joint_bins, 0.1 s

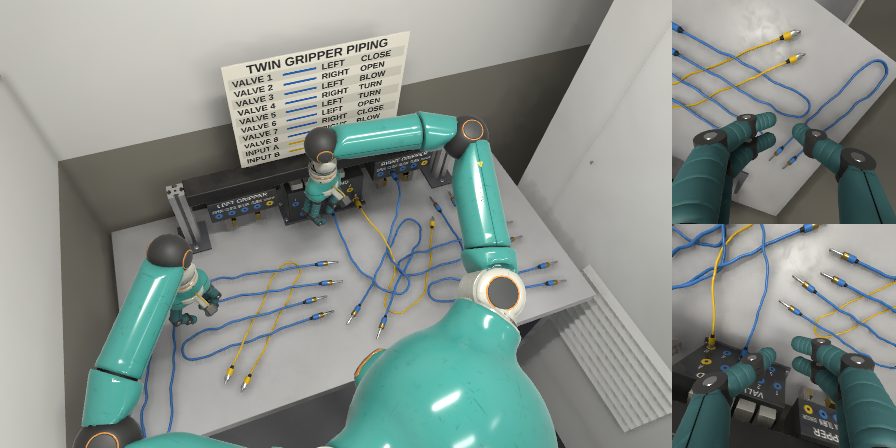R joints 134 71 -92 100 114 -91 -33, 495 -192 207, -1 -3 -100, 2 100 -3, 15, tips 0 -17 146, 12 15 146, -12 15 146. L joints 117 66 -68 99 105 -101 -29, 503 175 200, 0 0 -100, -1 100 0, 15, tips 0 17 146, 12 -16 146, -12 -15 147. Torso joints 406. Base. Camera 18 294 1128, 39 -43 -82, -72 -69 2

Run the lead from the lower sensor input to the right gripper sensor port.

127 140 128 136 127 126 131 30 128 128 128 128 128 128 128 128 128 128 128 128 128 128 128 128 31 128 128 128 128 128 128 128 128 128 128 128 128 128
